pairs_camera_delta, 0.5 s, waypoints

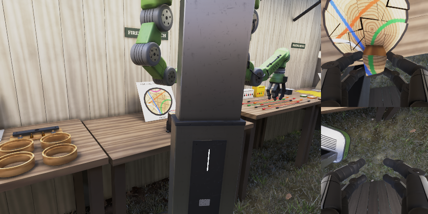R 714 -59 1254, -2 97 24, 89 -9 44, 33, tips 19 -25 147, 18 25 146, -18 25 147, -18 -25 146. L 205 -15 1289, -3 97 25, 94 -6 33, 42, tips 18 29 146, 18 -29 146, -18 -23 146, -18 24 146. Base. Camera 484, 2 -97 -25

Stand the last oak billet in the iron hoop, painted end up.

R: position x=+0 y=+0 z=+0 grip=+1 thumb thumb_x=+0 thumb_y=+1 thumb_z=+0 index index_x=+0 index_y=+0 index_z=+0 middle middle_x=+0 middle_y=+0 middle_z=+0 ring ring_x=+0 ring_y=+0 ring_z=+0 | L: position x=-2 y=+42 z=+11 rotation rx=+0.1 ry=+0.0 rz=-0.1 grip=-15 thumb thumb_x=+0 thumb_y=-14 thumb_z=-4 index index_x=+0 index_y=+21 index_z=-6 middle middle_x=+0 middle_y=+22 middle_z=-8 ring ring_x=+0 ring_y=-21 ring_z=-8 | base forward=+0 left=+0 turn_left=+0.0
